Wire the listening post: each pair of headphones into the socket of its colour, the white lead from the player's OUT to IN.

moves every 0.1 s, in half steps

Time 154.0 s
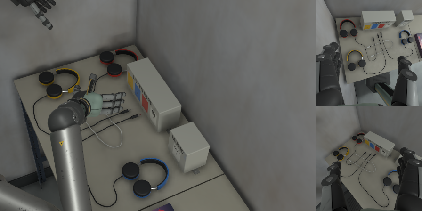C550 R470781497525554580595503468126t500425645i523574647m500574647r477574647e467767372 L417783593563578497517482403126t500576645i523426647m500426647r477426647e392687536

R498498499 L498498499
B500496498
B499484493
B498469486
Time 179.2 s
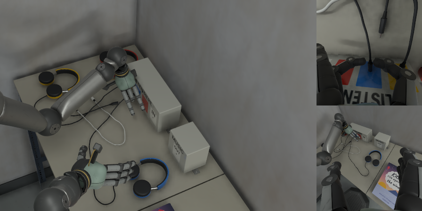C550 R479781435536554576589503455126t500425645i523574647m500574647r477574647e459767313 L492870577522598501463507593014t500517629i523403634m500486630r477405635e421835511

Lm500498500
Li500497497r500497498
L496496498t500499500
L493484496r500499500
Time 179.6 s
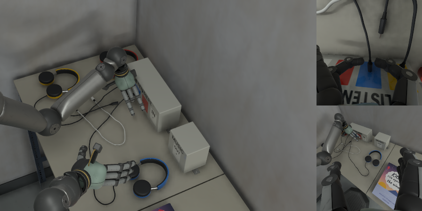C550 R479781435536554576589503455126t500425645i523574647m500574647r477574647e459767313 L492870577522598501463507593020t500520629i523398630m500482630r477398629e420835511

L486472493
L469468490500498496500
L455474488500498491500
L441494487498496486500
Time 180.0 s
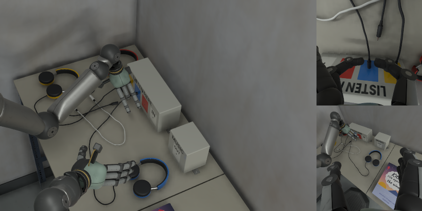C550 R479781435536554576589503455126t500425645i523574647m500574647r477574647e459767313 L486864575525597502462508592019t500519629i523397629m500482630r477397629e418838508

L431514489498494483500
L439520491499494484500
L456516493499494488500
L477508497
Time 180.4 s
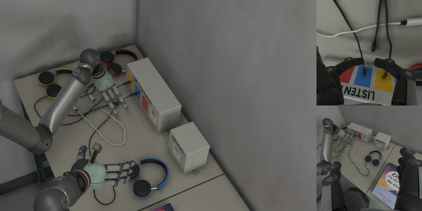C550 R479781435536554576589502455126t500425645i523574647m500574647r477574647e459767313 L474868573536593502460514590019t500519629i523397629m500482630r477397629e414844496

hold
hold
hold
hold
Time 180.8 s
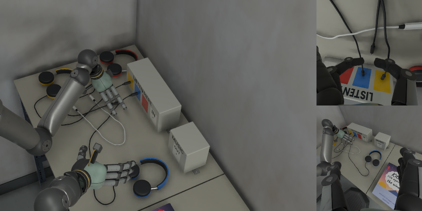C550 R479781435536554576589503455126t500425645i523574647m500574647r477574647e459767313 L473868574536593502459514590019t500519629i523397629m500482630r477397629e414844496

hold
hold
L498496499
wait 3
L498524499500502500500
L498548499501506498500
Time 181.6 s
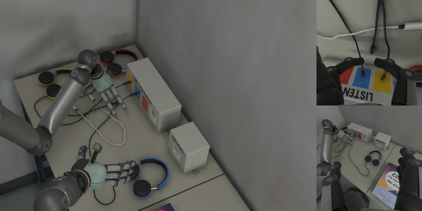C550 R479781435536554576589503455126t500425645i523574647m500574647r477574647e459767313 L473870574536593502460514590019t500519629i523397629m500482630r477397629e413844496

L496552498
L499544497500502500500t500499500m500501500
L498536499500502500500t500495500m500505500
L496528498
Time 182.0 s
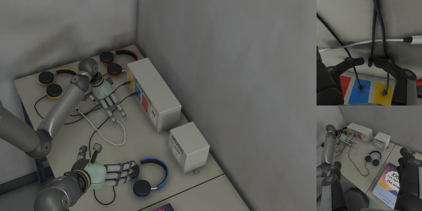C550 R479781435536554576589503455126t500425645i523574647m500574647r477574647e459767313 L473880574537593501462514592017t500518629i523397629m500483630r477397629e413845493

L496514498m500505500
L498510495t500497500m500505500
Lt500497500m500505500
Lm500505500
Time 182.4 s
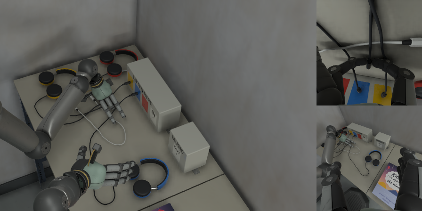C550 R479781435536554576589503455126t500425645i523574647m500574647r477574647e459767313 L473881574537593502463513592009t500515628i523397629m500488630r477397629e413845493

Lt500497501m500505500
Lt500501501m500501500
Lt500495498i500503503m500510494r500502502
Lt500489494i500506505m500519487r500505504
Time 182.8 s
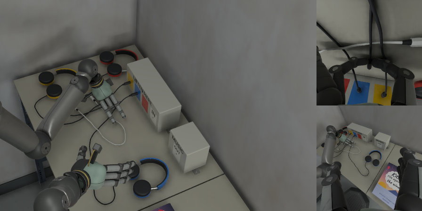C550 R479781435536554576589503455126t500425645i523574647m500574647r477574647e459767313 L473881574537593502463513592006t500514628i523398629m500491631r477397629e413845493

L498506495t500485491m500524482r500508506
L496492495i500506505r500507505
L492474498t500485491i500506505m500524481r500506505
L487452502t500484490i500507505m500525481r500507504
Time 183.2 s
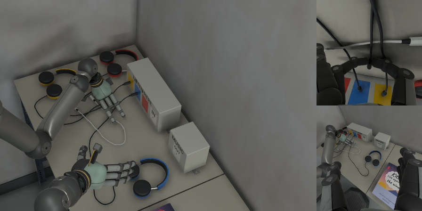C550 R479781435536554576589503455126t500425645i523574647m500574647r477574647e459767313 L473880574537593501463513592005t500514629i523404634m500491632r477405635e413845493

L487436504t500487492i500507505m500521485r500507504
L493432496499498502500t500490495i500507504m500516490r500507504e495496527
L507440483498498508500t500492496i500507504m500514492r500507504e491498531
L530460459497496514500r500507504
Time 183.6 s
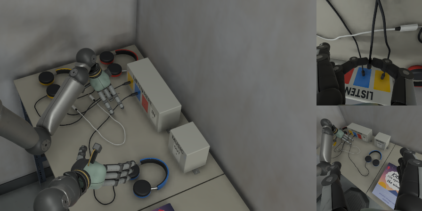C550 R479781435536554576589502455126t500425645i523574647m500574647r477574647e459767313 L472866573534594501461513591005t500514629i523413641m500491632r477414641e412844498

L553482437496492521500t500491495i500505503m500515491r500507504
L557506430497490523500i500504502m500515490r500506503
L548522435496492521500t500489493m500517488
L534526448497494514500t500488492m500519486
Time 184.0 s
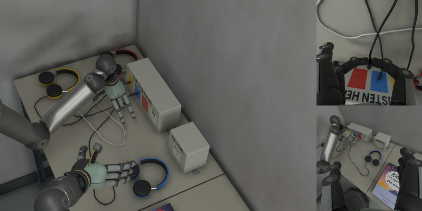C550 R479781435536554576589503455126t500425645i523574647m500574647r477574647e459767313 L483867559518598501454508588005t500514630i523419644m500491632r477421645e411844502

L522522466498496508500t500488493i500502501m500518487r500502501
L509514482498498504500t500490494i500503501m500516489
Lt500492495m500513491
hold
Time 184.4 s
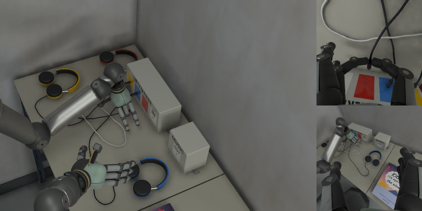C550 R479781435536554576589503455126t500425645i523574647m500574647r477574647e459767313 L486870555514599500451507587005t500514630i523421645m500491632r477423645e411844502

Li500501500
L500496500
L509496505504502493500
L518496509507504486500
L523496512509506482500
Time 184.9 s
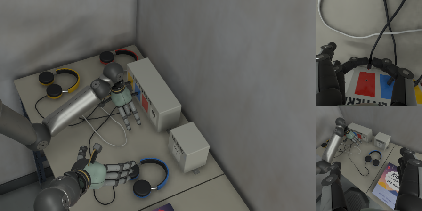C550 R479781435536554576589503455126t500425645i523574647m500574647r477574647e459767313 L488870556520598502453507588005t500514630i523423645m500491632r477423646e412844500

L526494511510506481500
L526494511510504481500
L523496512509504482500
L519500510506502488500
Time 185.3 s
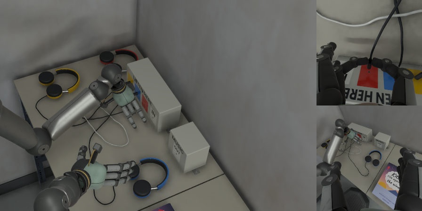C550 R479781435536554576589503455126t500425645i523574647m500574647r477574647e459767313 L494869559533594508458507590005t500514630i523423645m500491632r477423646e413844496

L514502507
L511502506501500498500
L509504505
L509504505
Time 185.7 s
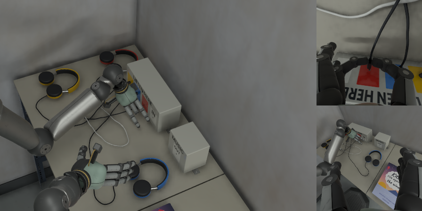C550 R479781435536554576589503455126t500425645i523574647m500574647r477574647e459767313 L498870560535593509458507591005t500514630i523423645m500491632r477423646e415843495

L509500505
L505498503
L504494500
Lt500490495m500515491r500499499
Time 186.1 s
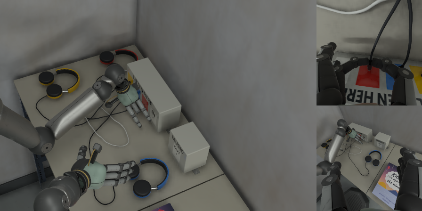C550 R479781435536554576589503455126t500425645i523574647m500574647r477574647e459767313 L499871561535593509458507591003t500513629i523423645m500493631r477423646e416843496

Lt500489494m500517489
Lt500487492m500519487
Lt500486491m500521485
Lt500484489m500524481
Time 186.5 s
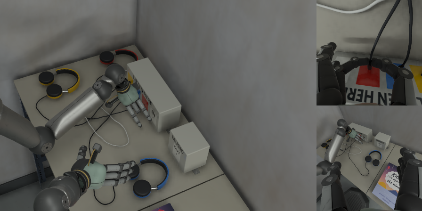C550 R479781435536554576589503455126t500425645i523574647m500574647r477574647e459767313 L499870561535593509458507590001t500512629i523423645m500493631r477422645e416843496

L502496501499504506500
L505496503495506513500
L510496503494508515500m500523482
L513496505494508515500
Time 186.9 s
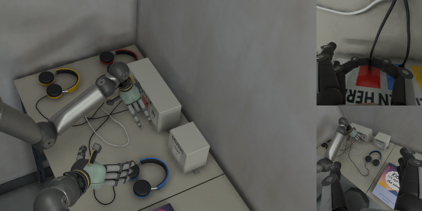C550 R479781435536554576589502455126t500425645i523574647m500574647r477574647e459767313 L499870561529595506460507591001t500512629i523423645m500494631r477422645e419840501

L514496507496506512500
L514496507496504507500
L519494508
L520494508
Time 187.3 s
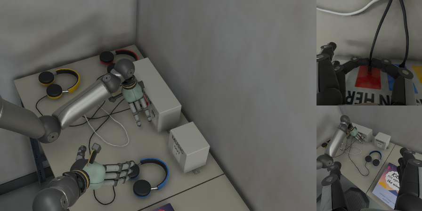C550 R478781435536554576589502455126t500425645i523574647m500574647r477574647e459768313 L500870562522598501462508592000t500512628i523423645m500494630r477422645e422837505

hold
hold
L516498504
L512502502
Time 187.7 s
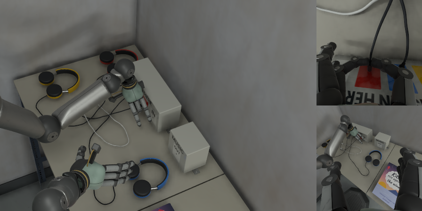C550 R478781435536554576589502455126t500425645i523574647m500574647r477574647e459768313 L500871562522598501462507592000t500512628i523423645m500494630r477422645e422837504

L516502504
L518498505
hold
hold
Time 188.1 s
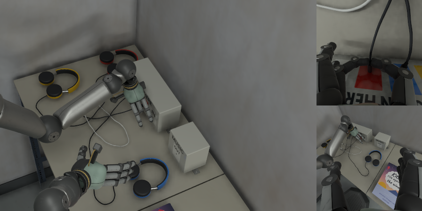C550 R479781435536554576589503455126t500425645i523574647m500574647r477574647e459768313 L501871562522598501462507592000t500512628i523423645m500494630r477422645e422837504

hold
hold
hold
L504496500
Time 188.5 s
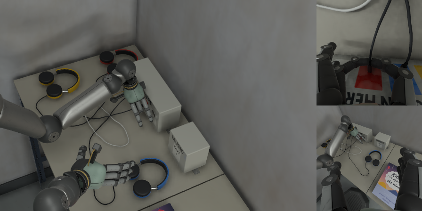C550 R479781435536554576589502455126t500425645i523574647m500574647r477574647e459768313 L501871562522597501462507592000t500512628i523423645m500494630r477422645e422837504

L501496498t500485491i500499500
L499496497t500490494i500493497m500516488r500494497
L496496495t500500498i500483491m500501496r500486493
Lt500507501i500482489m500490500r500482489
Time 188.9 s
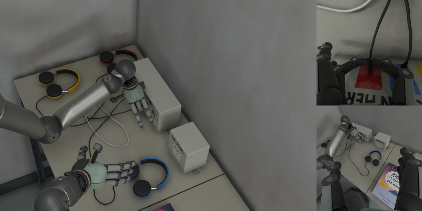C550 R479781435536554576589503455126t500425645i523574647m500574647r477574647e459767313 L501871562523597502462507592001t500512628i523416642m500493630r477417642e422837504

Lt500508501i500483488m500488500r500486491
Lt500507501m500488501r500488491
Li500493494m500494501r500491493
Lt500501500m500499500
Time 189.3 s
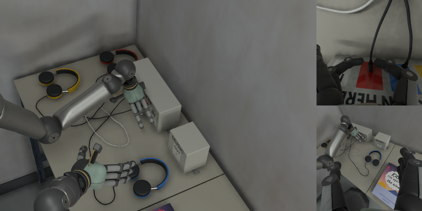C550 R479781435536554576589503455126t500425645i523574647m500574647r477574647e459767313 L501871562522597501463507593021t500520629i523399630m500481630r477399630e421837504

Lm500501500
hold
hold
L487484495
L476472490500498500500
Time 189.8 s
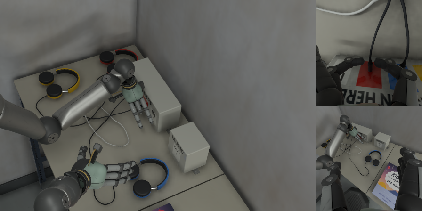C550 R479781435536554576589503455126t500425645i523574647m500574647r477574647e459767313 L499869561522597501463507593019t500519629i523398629m500482630r477398629e421838504

L462462487500490500500
L447460488501480498500
L441472496502466496500
L442488503502452496500
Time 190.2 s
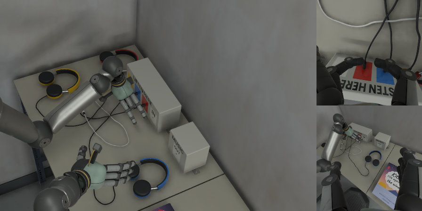C550 R479781435536554576589503455126t500425645i523574647m500574647r477574647e459767313 L488863560523597507445507583019t500519629i523398629m500482630r477398629e413842503

L440496507502444496500e436522523
L442498508502444496500
L443498511502444496500
L443498511502444496500
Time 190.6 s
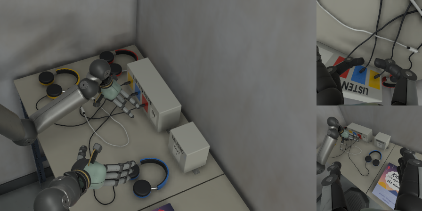C550 R479781435536554576589503455126t500425645i523574647m500574647r477574647e459767313 L476862562521596519415508553019t500519629i523398629m500482630r477398629e399847508

L447500515503442495500
L453504521503442495500
L458510528502444496500
L463512532502444496500
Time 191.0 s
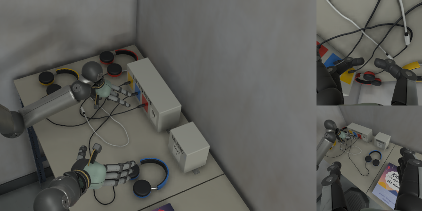C550 R479781435536554576589503455126t500425645i523574647m500574647r477574647e459767313 L466864567513595529401510512019t500519629i523398629m500482630r477398629e387846516

L465512536503444495500
L467512537503444495500
L468512535502448496500
L470510532502452496500
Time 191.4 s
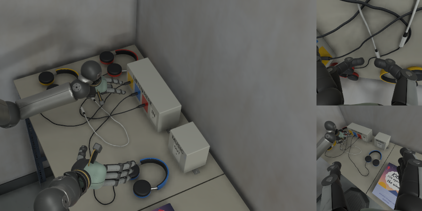C550 R479781435536554576589503455126t500425645i523574647m500574647r477574647e459767313 L459867576504594534405514472019t500519629i523398629m500482630r477398629e382842524

L477508522502462496500
L483506516503472499500
L489502508503486499500
hold
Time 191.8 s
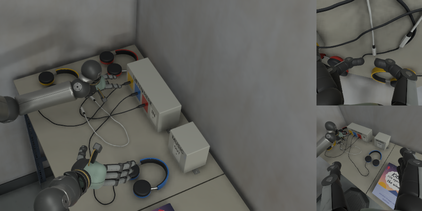C550 R479781435536554576589503455126t500425645i523574647m500574647r477574647e459767313 L456868579499593536411516456019t500519629i523398629m500482630r477398629e380840528

L498498499500500500500
L499498497
L499502497
L496522498
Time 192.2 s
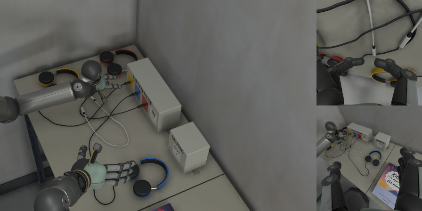C550 R479781435536554576589503455126t500425645i523574647m500574647r477574647e459767313 L457869579499593536411516456019t500519629i523398629m500482630r477398629e380840528

L496542498500502500500
L496548498
L496544498500502500500t500499500m500501500
L498534499t500495500m500504500
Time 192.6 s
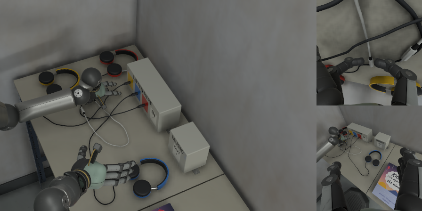C550 R479781435536554576589503455126t500425645i523574647m500574647r477574647e459767313 L456879579499593535411515457018t500519629i523398629m500483630r477398629e380844522

L498524499
L498512499m500504500
L498506499t500498501m500504500
Lt500499502m500504501
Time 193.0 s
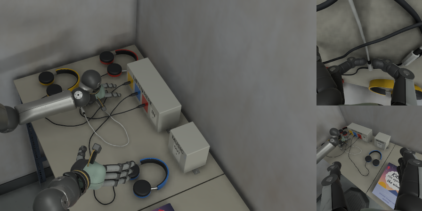C550 R479781435536554576589502455126t500425645i523574647m500574647r477574647e459767313 L456881579499593536411515457008t500514627i523398629m500488630r477398629e381844520

Lt500498502m500504501
Lt500498502m500505500
Lt500498502m500505500
Lt500502501m500501499
